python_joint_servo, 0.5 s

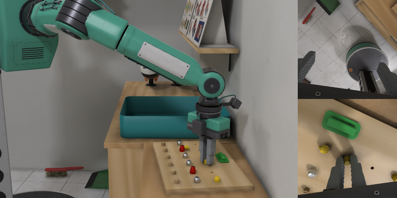R joints 67 99 -98 69 -74 62 -40, 290 -856 32, 0 -1 -100, 10 -100 1, 12. L joints 142 53 -125 94 120 -98 33, 552 371 437, 0 0 -100, 0 -100 0, 110. Torso joints 612. Base. Camera -349 -1546 431, 53 81 -24, 84 -55 0
right.servo_j([1.169, 1.732, -1.718, 1.198, -1.298, 1.090, -0.700])
right.gripper.move(0.012)
left.servo_j([2.486, 0.922, -2.182, 1.636, 2.087, -1.706, 0.583])
left.gripper.move(0.110)
torso.move(0.612)
base.move(0.000, 0.000, 0.000)

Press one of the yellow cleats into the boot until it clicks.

right.servo_j([1.195, 1.943, -1.575, 1.562, -1.432, 1.212, -0.526])
right.gripper.move(0.000)
